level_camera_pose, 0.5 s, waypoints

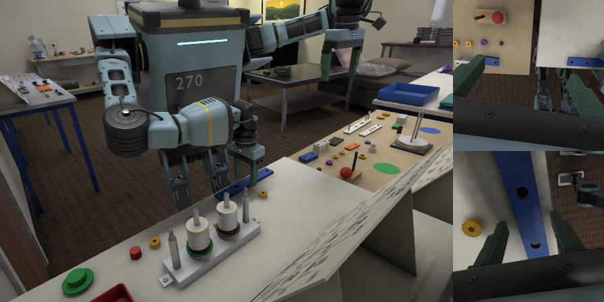R 42 436 681, -1 100 0, -66 -1 76, 56. L 326 149 781, 0 100 0, -86 0 -51, 110. Base. Camera 462, -2 45 90, 100 4 0
R510609420499600500434499576056 L581537445500600500414500449110 B500500500

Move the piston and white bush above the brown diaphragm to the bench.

R501579383500600500434500575032
